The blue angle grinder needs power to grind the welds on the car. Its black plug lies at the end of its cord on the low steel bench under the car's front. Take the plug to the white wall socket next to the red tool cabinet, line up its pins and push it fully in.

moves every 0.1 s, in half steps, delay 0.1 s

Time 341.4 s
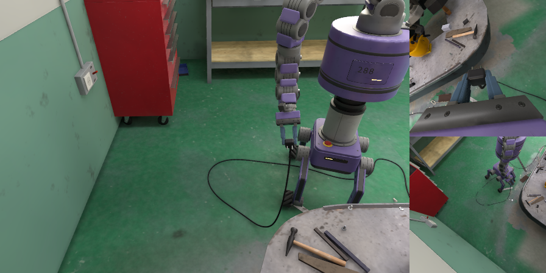C538 R578681468497569428406522525035e577578514

R415462559486532523500e490500564
R419464567488532523500
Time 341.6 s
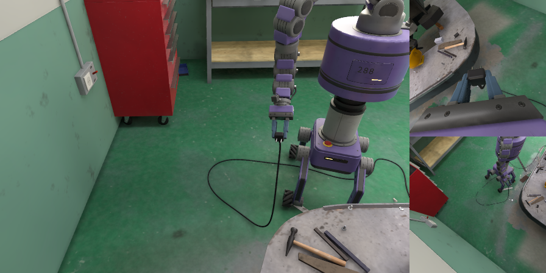C538 R568677474483564425408517536035e576577521

R423464573492532523500
R430464571495532521500
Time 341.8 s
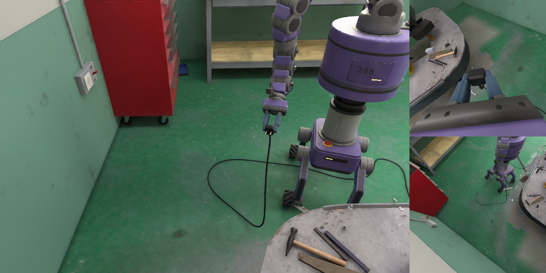C538 R559673482468559425412511546035e575577528

R442468569495528521500
R457476557497522516500e490508554
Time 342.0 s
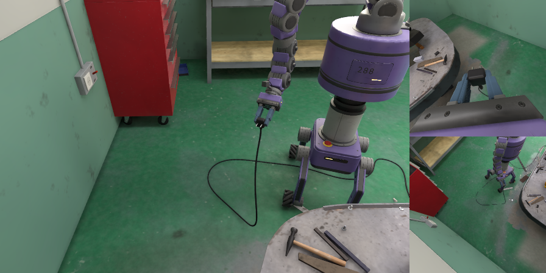C538 R551669489455554429417505556035e574576534

R469482540498516512500e485504548
R484490520
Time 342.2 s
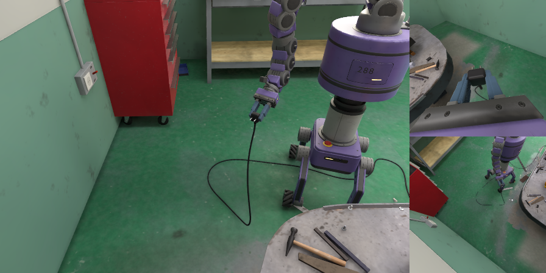C538 R547667495447551432422501562035e573577540

hold
R502496501499502502500
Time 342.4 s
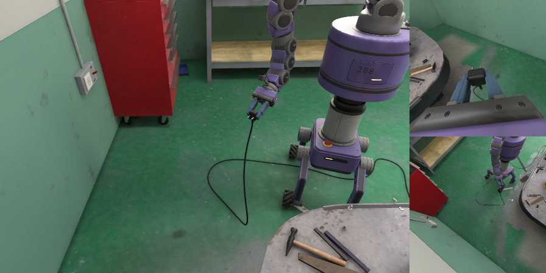C538 R545667497445550433423500564035e572577543

hold
hold
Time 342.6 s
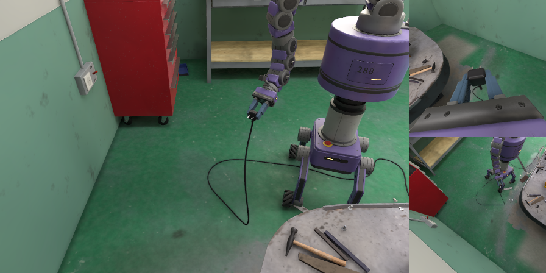C538 R545667497444550433423500564035e572577543

hold
hold
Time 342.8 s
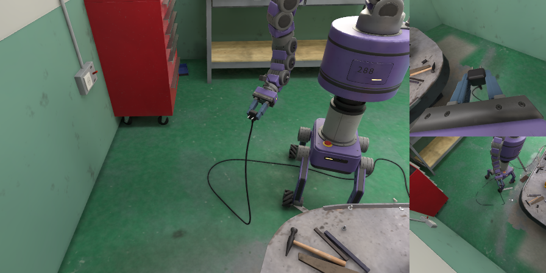C538 R545667497444550433423500564035e572578542

B502499499
B505495496
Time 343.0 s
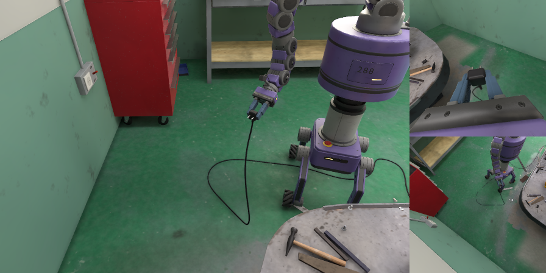C538 R545667497444550433423500564035e572578542

B508490492
B512485488
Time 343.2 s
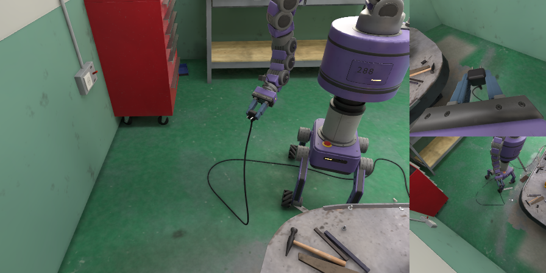C538 R544667497444550434424500565035e571578542

B516480484
B519476481
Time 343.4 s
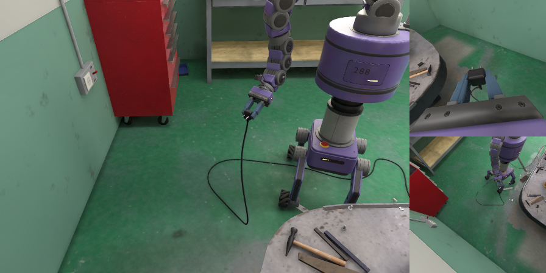C538 R538667498442550435425500566035e567578543

B523473478
B526469475
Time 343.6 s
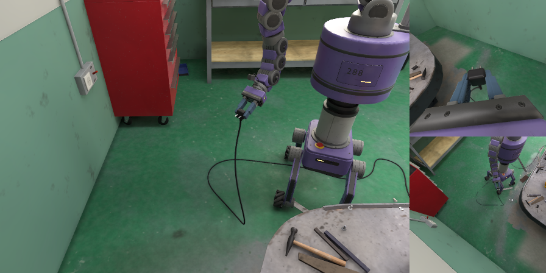C538 R530667500440550437427500569035e561578544

B529466472
B531462469
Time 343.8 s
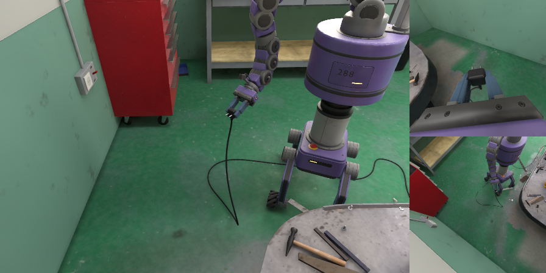C538 R520667502438550439430500571035e553578545

B534458466
B536455464
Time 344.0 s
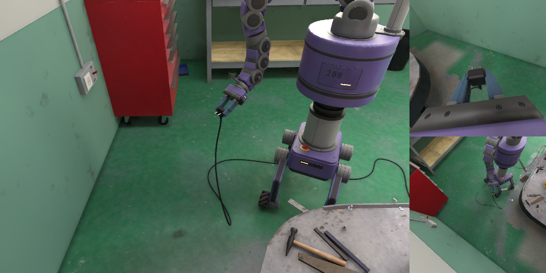C538 R508667506435550443434500575035e543578547

B538452462
B540450461
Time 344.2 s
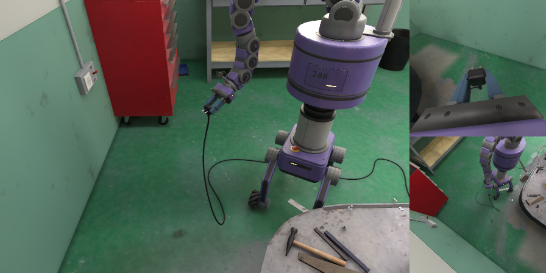C538 R493667510432550446438500578035e531578549

B542448459
B543447457
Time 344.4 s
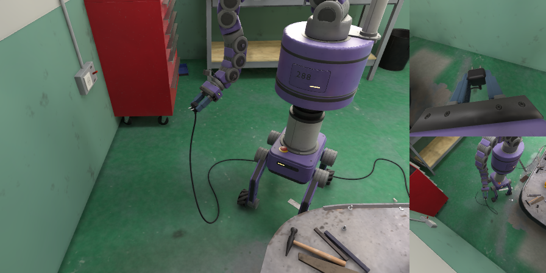C538 R478667517429550451443500582035e519578553

B543445456
B544444455
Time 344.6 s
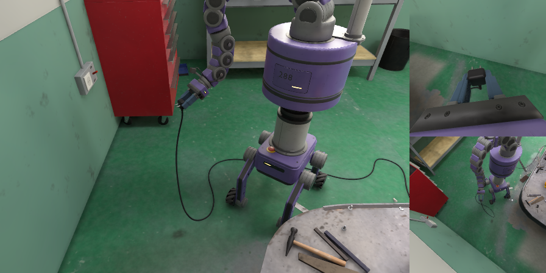C538 R462667524425550456449500586035e505578558

B545443455
B545443455
